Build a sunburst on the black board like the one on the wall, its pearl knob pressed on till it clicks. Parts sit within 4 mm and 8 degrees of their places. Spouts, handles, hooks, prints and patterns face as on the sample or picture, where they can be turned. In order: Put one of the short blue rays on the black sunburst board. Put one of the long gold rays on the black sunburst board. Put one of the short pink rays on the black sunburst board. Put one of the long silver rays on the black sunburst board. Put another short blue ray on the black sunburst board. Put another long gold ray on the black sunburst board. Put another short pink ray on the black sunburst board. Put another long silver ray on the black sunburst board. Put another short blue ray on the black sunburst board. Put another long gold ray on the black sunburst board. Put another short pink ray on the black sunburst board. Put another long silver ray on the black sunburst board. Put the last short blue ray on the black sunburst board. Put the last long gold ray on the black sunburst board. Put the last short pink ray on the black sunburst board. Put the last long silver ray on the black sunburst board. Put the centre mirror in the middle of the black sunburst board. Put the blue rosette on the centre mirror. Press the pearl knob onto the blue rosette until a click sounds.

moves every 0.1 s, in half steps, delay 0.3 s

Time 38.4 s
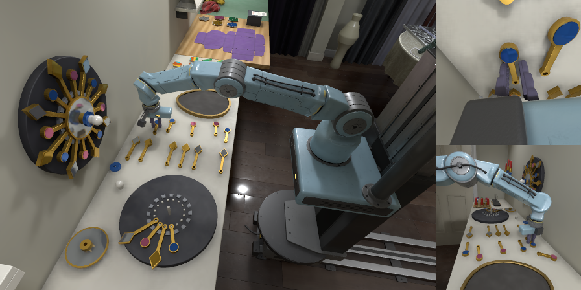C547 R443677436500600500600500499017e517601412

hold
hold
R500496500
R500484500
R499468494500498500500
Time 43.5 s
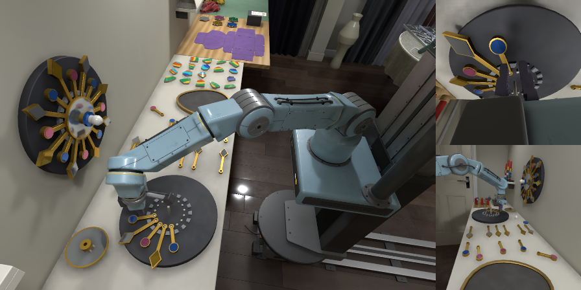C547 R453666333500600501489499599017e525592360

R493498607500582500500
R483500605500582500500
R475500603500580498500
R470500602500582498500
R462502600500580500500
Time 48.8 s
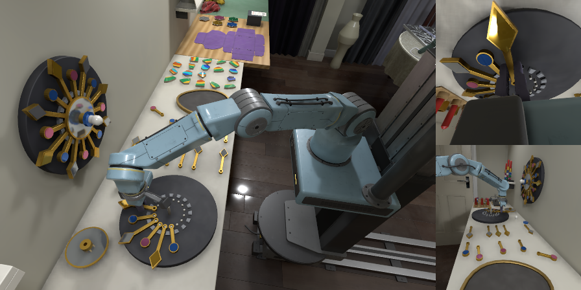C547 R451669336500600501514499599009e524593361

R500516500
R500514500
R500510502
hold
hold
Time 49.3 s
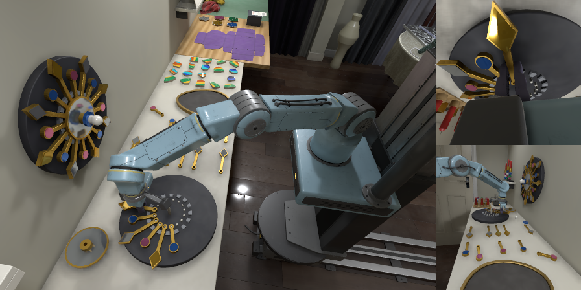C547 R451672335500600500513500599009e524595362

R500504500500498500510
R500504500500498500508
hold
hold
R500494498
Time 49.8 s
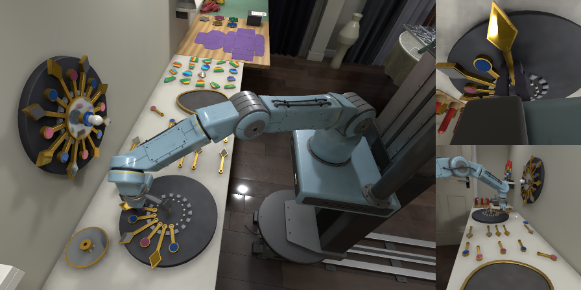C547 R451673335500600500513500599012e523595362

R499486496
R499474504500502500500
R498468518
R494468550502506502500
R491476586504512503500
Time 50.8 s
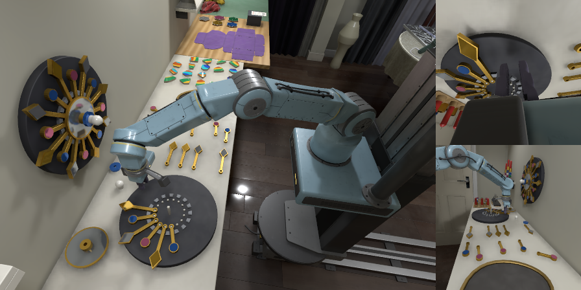C547 R449665356498600502522499598017e524585370

R488498634503518505500
R488500634503518505500
R486500630503518505500
R486500634501518504500
R486500632501516504500
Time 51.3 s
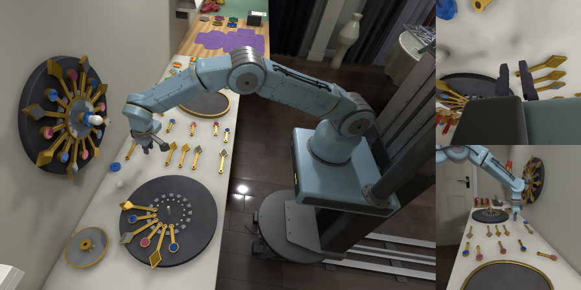C547 R445664392494600505538498593017e522579388

R486500634501516504500
R486500634503518505500
R488504632503518507500
R489506628501516506500
R489514618501514504500
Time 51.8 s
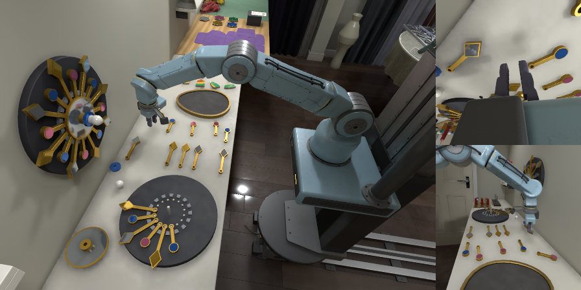C547 R442664429491599507552498585017e521584407

R490524590501512504500
R493528554501508504500
R497528528
R498522508
R500512500
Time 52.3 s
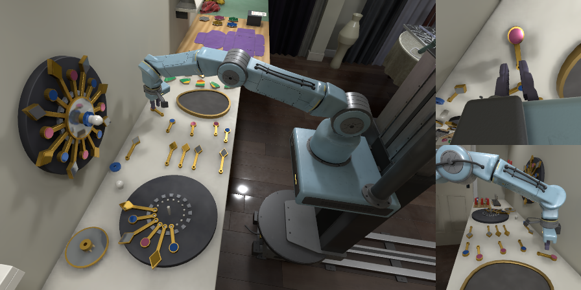C547 R439668458488599510563500577017e520598425

R500504500
hold
hold
hold
R502506502
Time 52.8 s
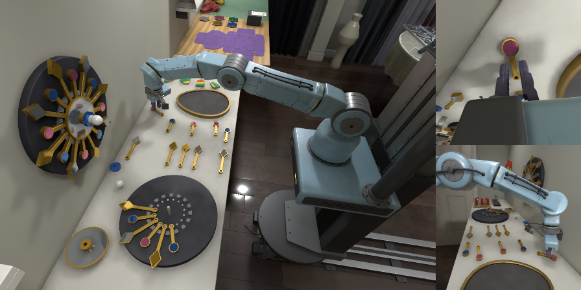C547 R439672460487599510564500577017e519603427

R501514504500502498500
R501520504
R500518502
R500512502
R500508500500500500483
hold
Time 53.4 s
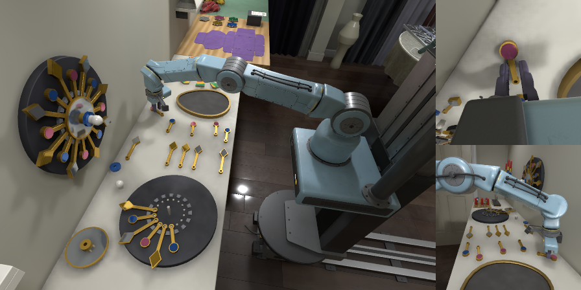C547 R439675461488599511565499576017e519606427

hold
hold
hold
hold
R500496500
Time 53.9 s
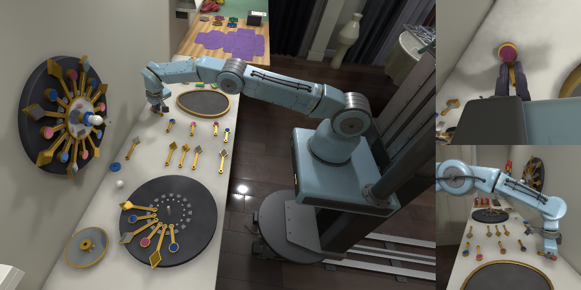C547 R439677461488599511565499576009e519607427

R500482500
R501466494
R503450466500498500500
R507444432
R512454396500496500500
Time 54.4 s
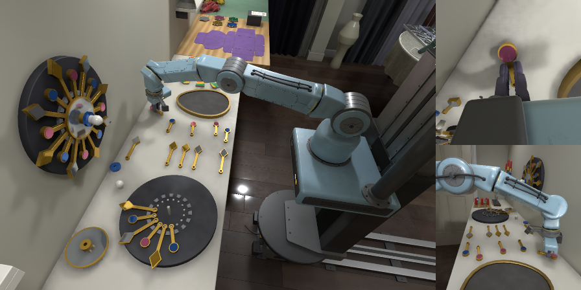C547 R439675461488599511565499576009e519606427

R516478379500494500500
R516492367500494500500e510432427
R518498369500496500500
R518500369500494500500
R517500365500494498500
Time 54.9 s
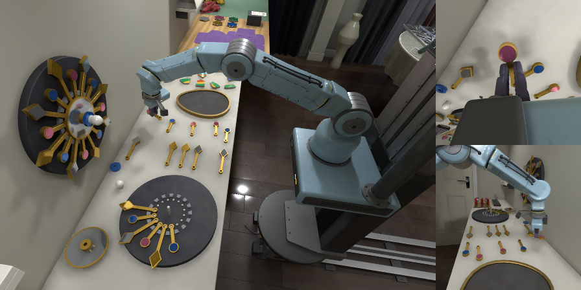C547 R442664437487599510562500579009e521585414

R516500369500494498500
R516500367
R516500369500496500500
R518500369500494500500
R518500367498494500500
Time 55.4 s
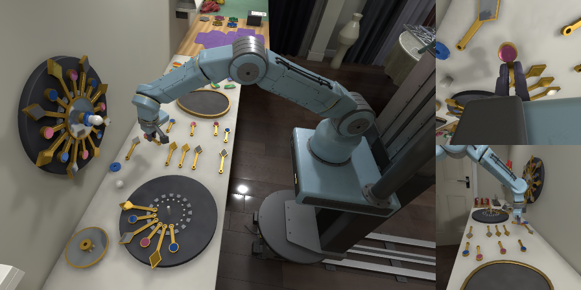C547 R446664401487599510558499582009e524575393

R518500369498494500500
R515504373500494500500
R514506376500494500500
R512508396
R510512427500496500500
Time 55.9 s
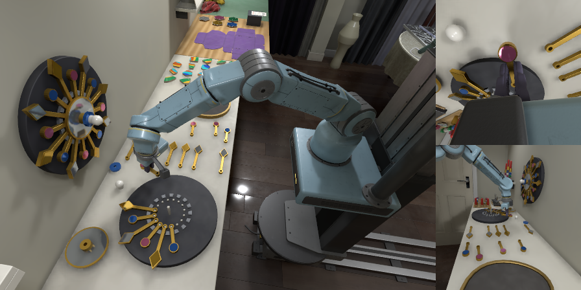C547 R451664365487599508553500584009e528574373

R507516454
R502516478
R501512494
R500508500
R500502500
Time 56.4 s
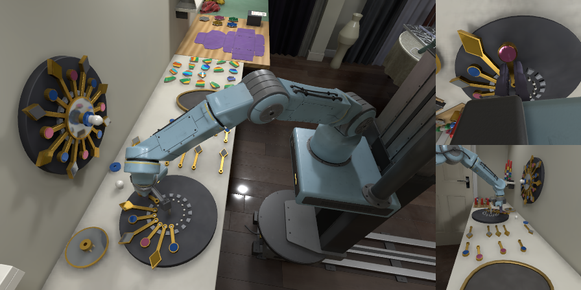C547 R454667344486599508551500586009e530579359

hold
hold
R500504500
R498510500500498500500
R498514500
R500516500
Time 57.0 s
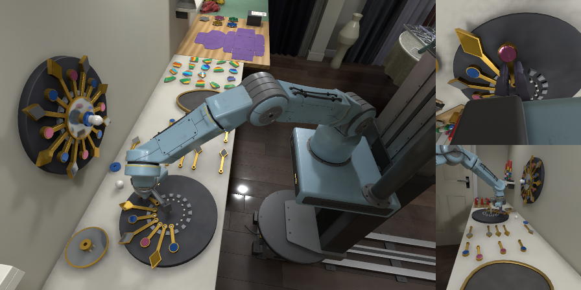C547 R454669343486599508551500586009e530580359

R500514500
R500510500
hold
hold
R500504500502500500510
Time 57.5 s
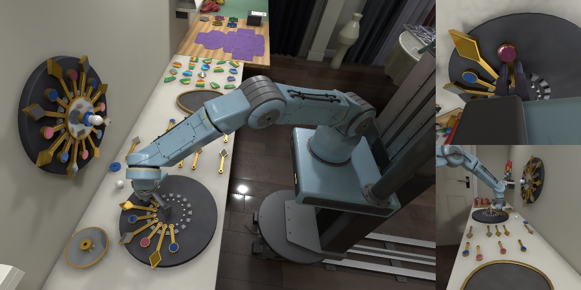C547 R453672343486599508550500587009e529582358

R500504500500500500508
hold
hold
R500494500
R498486498
R500476502500502502500
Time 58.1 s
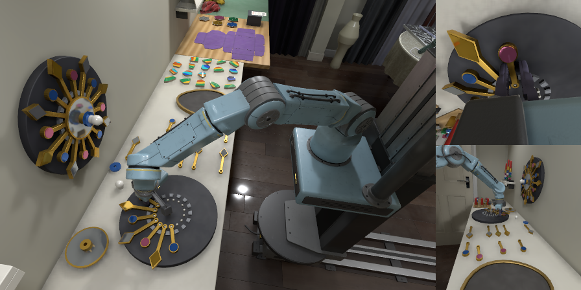C547 R453673343486599508550500587017e529583358

R506470513500508502500
R514468542495522503497
R524476574489538504500
R521486602485552505500
R510494616482562507500
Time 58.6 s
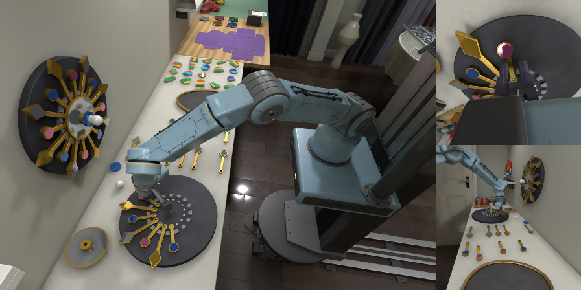C547 R454667345486599508554501584017e530579359

R486498620483566505500
R457498614481564504500
R431502601481558502500
R412504593483554503500
R412506574485544501500
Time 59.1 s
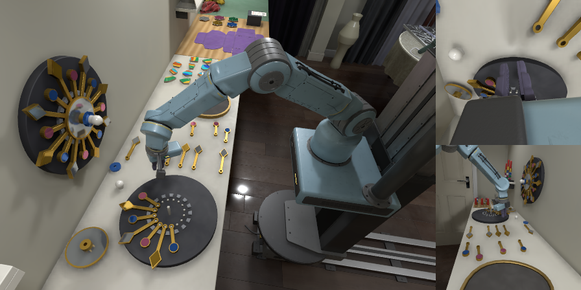C547 R455664374483599501588515544014e531567373

R422508556489534502500
R429508547491530502500
R440514535492524500500
R451520531494518501500
R465524522496512501500
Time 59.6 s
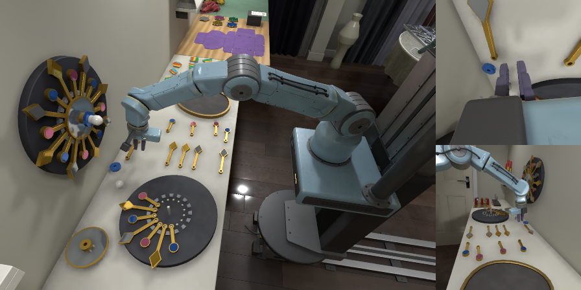C547 R434666395480598496598520501014e520585388

R482520509498506502500
R493516503
R498508500
R500506500
hold
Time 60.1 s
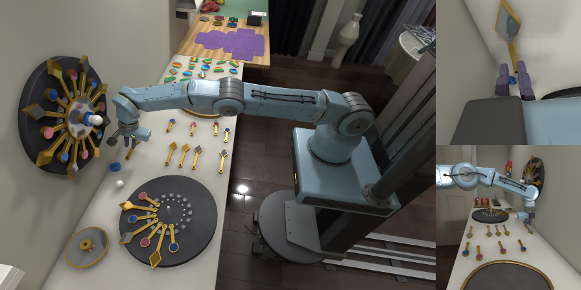C547 R424671401480598494597519487014e515607396

hold
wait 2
R500506500500502500500
R500514498
R500518498
R500516498
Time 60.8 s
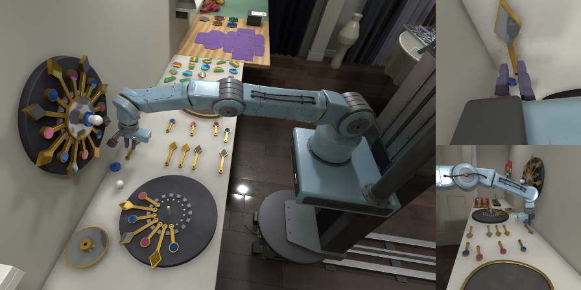C547 R424672401479598494597520487014e515607396

R502512500
R502508500498500500486
hold
hold
hold
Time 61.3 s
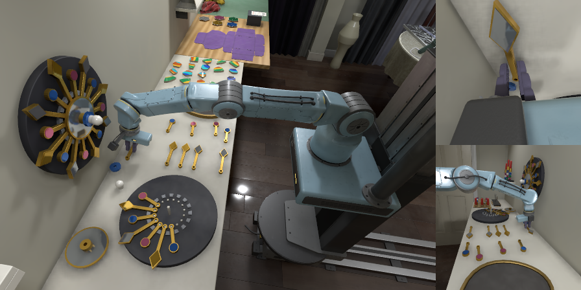C547 R424676401479598495597520486014e514609396

hold
hold
R500500500
R500486498
R505472497
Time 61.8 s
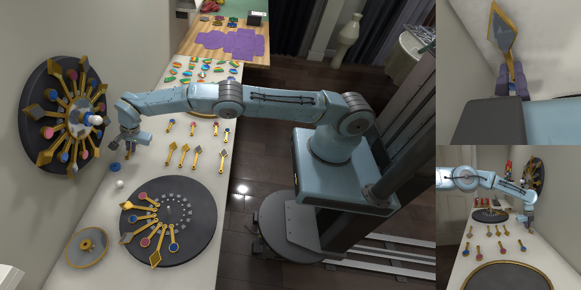C547 R424676401479598494597520486009e514609396

R520466492502496500500
R537470487502492498500
R548470485501492496500
R558474483501490496500
R574482476503488496500
